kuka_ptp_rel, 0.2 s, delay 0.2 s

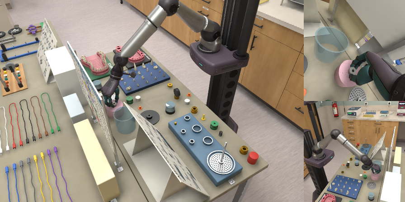R joints -7 53 -2 75 47 24 -67, 700 132 75, 0 0 -100, 83 56 0, 20, tips 14 29 124, 25 63 126, 7 64 125, -10 40 64, -21 39 57. Torso joints 677. Base. Camera 792 1080 923, -23 -70 -67, -94 35 -5

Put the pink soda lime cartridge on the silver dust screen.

PTP_REL {A1 -0.22, A2 -0.58, A3 -0.43, A4 -0.01, A5 -0.35, A6 0.59, A7 0.63}
GRIP(4.4)
SET_thumb({thumb_x 1.0, thumb_y 4.3, thumb_z -1.9})
SET_index({index_x -0.5, index_y -1.8, index_z -0.8})
SET_middle({middle_x 0.2, middle_y -2.3, middle_z -0.3})
SET_ring({ring_x -0.1, ring_y -0.1, ring_z -1.8})
